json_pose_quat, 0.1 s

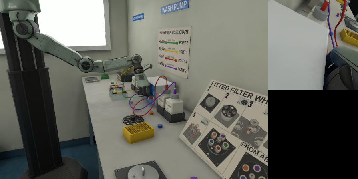R 542 574 50, -3 18 -98, 86 -50 -12, 0, tips 19 43 128, 25 68 131, 8 54 76, -13 52 67. Base. Camera 1404 -245 458, -74 61 -29, 64 77 -1
{"arm": {"position": [0.542, 0.574, 0.050], "rotation": [0.084, -0.867, -0.491, -0.030], "gripper": 0.000, "thumb": [0.019, 0.043, 0.128], "index": [0.025, 0.068, 0.131], "middle": [0.008, 0.054, 0.076], "ring": [-0.013, 0.052, 0.067]}, "base": [0.000, 0.000, 0.000]}

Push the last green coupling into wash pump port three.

{"arm": {"position": [0.543, 0.580, 0.050], "rotation": [0.084, -0.866, -0.493, -0.030], "thumb": [0.026, 0.062, 0.118], "index": [0.029, 0.048, 0.118], "middle": [0.008, 0.055, 0.076], "ring": [-0.013, 0.052, 0.068]}, "base": [0.000, 0.000, 0.001]}
